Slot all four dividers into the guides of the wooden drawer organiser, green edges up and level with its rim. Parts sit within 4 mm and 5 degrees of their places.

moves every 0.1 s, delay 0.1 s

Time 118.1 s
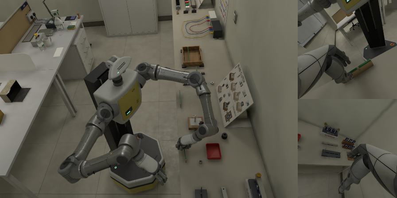C546 R479780383500600500584500446104t509490633i525612635m507613635r489613631e379762385 L524845457492600500600508503032t515473634i525425636m507425635r489456571e551766533

L500499502
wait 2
L499505501t500498500i500502500m500501500
L499512501t500496500
L499517501t501492498i500504499m500503499r500500498
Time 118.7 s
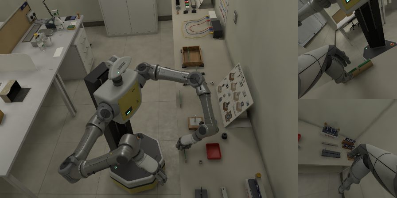C546 R479780383500600500584500446104t509490633i525612635m507613635r489613631e379762385 L524846457492600500600508503031t515473634i525425636m507425635r489456571e551767533

L500517501499500499500t501497500i500503500m500503500r500501500
L499515501t500497500i500505500m500504500
L499512501i500504500m500504500r500500501
L499507501t500497500i500505500m500505500
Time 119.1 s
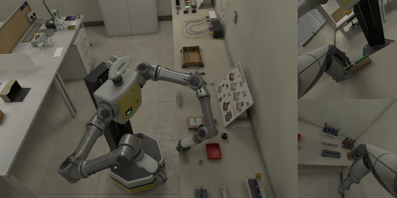C546 R479780383500600500584500446104t509490633i525612635m507613635r489613631e379762385 L524853457492600500600508503023t516468634i525429635m507428635r489457571e551771532

Lt500497500m500504500
L500499502m500501500
Lt500501500i500501500m500501500
Lt500498500i500504500m500504500
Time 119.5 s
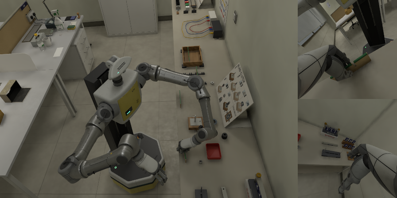C546 R479780383500600500584500446104t509490633i525612635m507613635r489613631e379762385 L524855457493600500600507503014t516464634i525435636m507434635r489457571e550773532

Lt501496500i500505500
Li500506500m500505500
Lt501496500i500506500m500505500
Lt501497500i500506499m500505500
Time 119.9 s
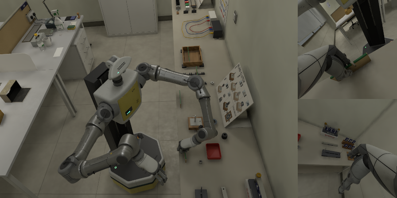C546 R479780383500600500584500446104t509490633i525612635m507613635r489613631e379762385 L524855457493600500600507503006t517461634i526440636m507438635r489457571e551772532

Lt500501500i500502499m500505500
Lt500498499i499503499m500500499
Lt501492498i499503499m500501499r500500499
Lt501487496i499505498m499502498r500500497
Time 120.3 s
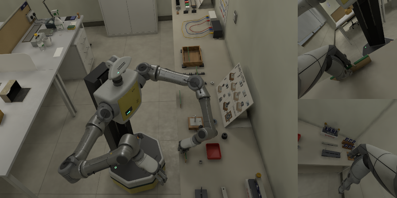C546 R479780383500600500584500446104t509490633i525612635m507613635r489613631e379762385 L524855457493600500600507503003t516462634i526443635m507442635r489457571e551772532

Lt501488496i499506498m499504498r500500497
L499498501t501489497m499505498r500500497
L499492501t501490497r500500497
L500483501t501490497r500500497
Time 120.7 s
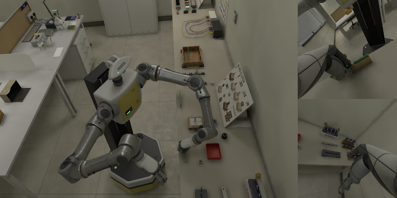C546 R479780383500600500584500446104t509490633i525612635m507613635r489613631e379762385 L524855457493600500600507503001t517459634i526443636m506441635r489457568e551772532

L500472502t501489497r500500497
L499464502t501489497r500499497
L499457501t501489497r500499497
L500452501t501489496r500499497
